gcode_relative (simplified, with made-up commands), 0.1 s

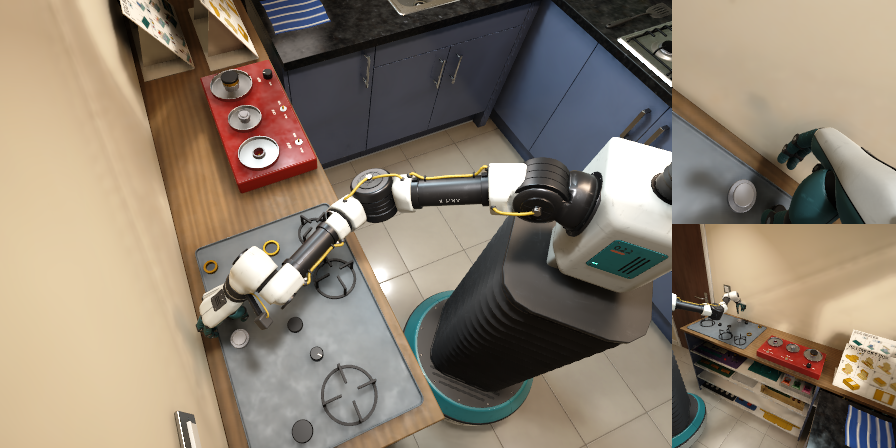R 420 -711 1037, 0 0 -100, 74 -67 0, 56, tips 15 12 125, 24 82 125, 7 82 125, -10 40 66, -21 39 60. Base. Camera 555 -377 1975, -45 -19 -87, -39 92 0

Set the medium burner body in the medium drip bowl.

G91 G1 X1.6 Y2.0 Z-15.3 A0.0 B0.1 C2.5 S55.7
